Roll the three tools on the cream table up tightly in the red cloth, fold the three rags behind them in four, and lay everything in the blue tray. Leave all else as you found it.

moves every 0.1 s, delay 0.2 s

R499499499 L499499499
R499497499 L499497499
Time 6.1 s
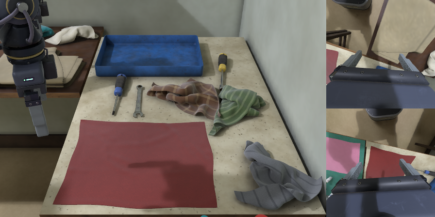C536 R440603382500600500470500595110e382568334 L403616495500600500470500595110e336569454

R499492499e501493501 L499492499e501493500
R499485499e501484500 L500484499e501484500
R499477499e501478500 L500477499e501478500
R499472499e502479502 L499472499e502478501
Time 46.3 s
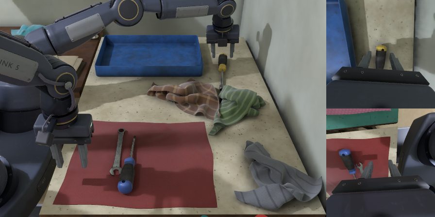C536 R449640384500600500400500500044e409530339 L557648531513595530598491484054e473590493

L500504501
hold
hold
hold
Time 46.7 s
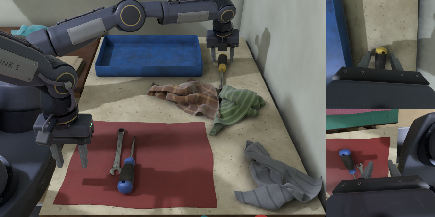C536 R449640384500600500400500500044e409530339 L557651532513595530598491484054e474593493

L499499500500500500460
L499499500500500500460
L498499499500500500460
hold
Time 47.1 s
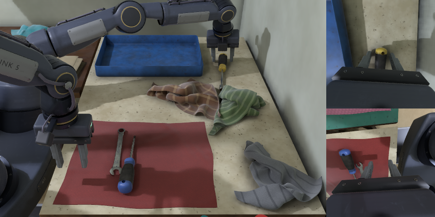C536 R449640384500600500400500500044e409530339 L557651532513595530598491484054e474594492

L498498499500500500461
hold
L499499499
hold
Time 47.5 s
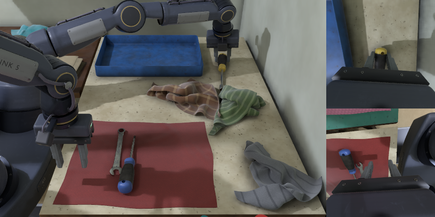C536 R449640384500600500400500500044e409530339 L557651532513595530598491484033e474593493

hold
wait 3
L499496500
L498493500
L497486501
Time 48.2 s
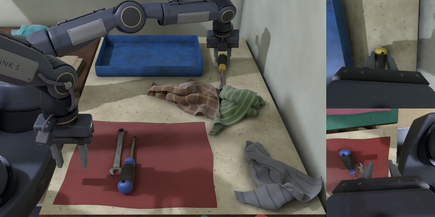C536 R449640384500600500400500500044e409530339 L557651532513595530598491484033e474594492

L496480501
L495474500
L494472499
L491468497
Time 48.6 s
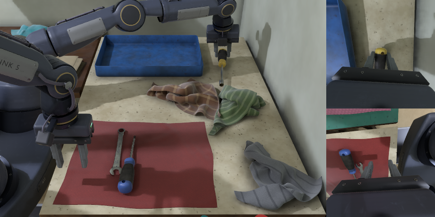C536 R449640384500600500400500500044e409530339 L556644533513595530598491484033e473591492

L488469494
L485469489
L484474484499499500500
L482480478
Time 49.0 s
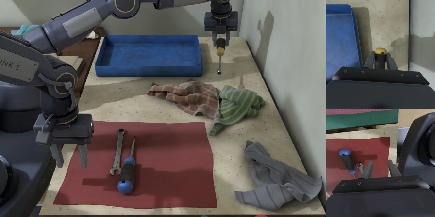C536 R449640384500600500400500500044e409530339 L552632531513594530598491484033e469578493

L480488474500499501500
L478494469500499501500
L478498466500498501500
L477500465499498501500
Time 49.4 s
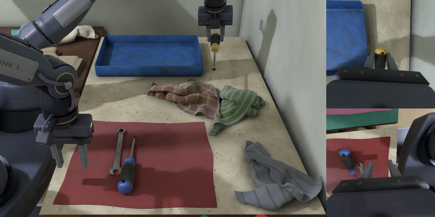C536 R449640384500600500400500500044e409530339 L545627521513594530599492485033e460563491

L478500465
L478500465499499501500
L478500465500498502500
L478500465
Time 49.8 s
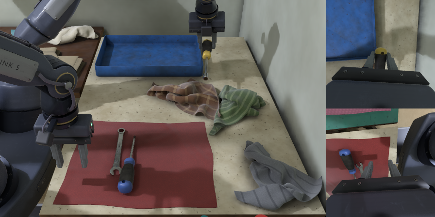C536 R449640384500600500400500500044e409530339 L536627507511595530599492488033e453553488

L477500464499499501500
L477500465499498501500
L477500465
L478500465500498501500
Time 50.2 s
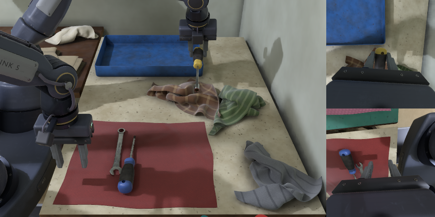C536 R449640384500600500400500500044e409530339 L527628493509595531599494490033e448547484

L478500466
L478500465499499502500
L478500465499499502500
L478500466500498501500
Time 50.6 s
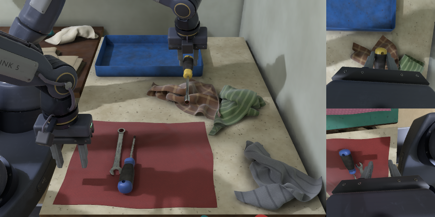C536 R449640384500600500400500500044e409530339 L518628478507595531600495492033e444543480

L478500465500498501500
L478500465
L478501465499499501500
L478501466499498501500
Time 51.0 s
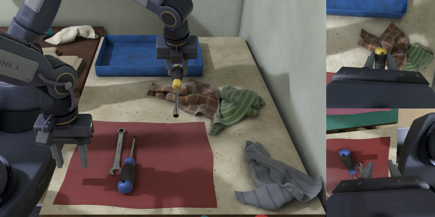C536 R449640383500600500400500500044e409530339 L510628464505595531600497494033e442540475

L477500465
L478500466500499501500
L478500466500499501500
L478501466500498502500
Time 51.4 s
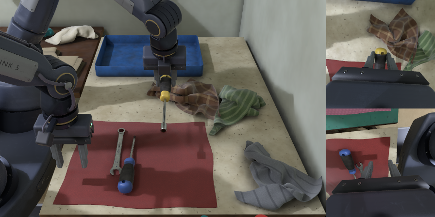C536 R449640383500600500400500500044e409530339 L501629450504595531600497496033e440538471

L478501466
L480503468499499501500e503502489
L483505472499499501500
L486510479
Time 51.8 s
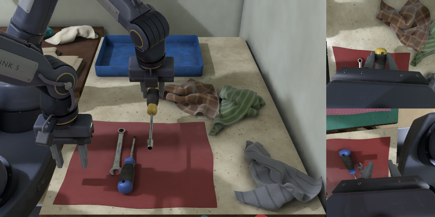C536 R449640383500600500400500500044e409530339 L492630436501595532600499498033e440538465

L490514485
L493518490
L495521492
L496520495
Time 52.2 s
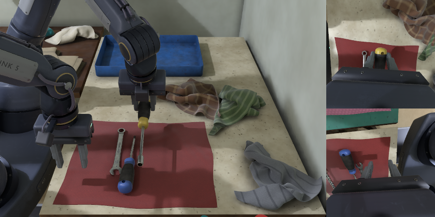C536 R449640383500600500400500500044e409531339 L488636429500595532600500499033e443540461

L497517496
L498511497
L498507498
L499503499
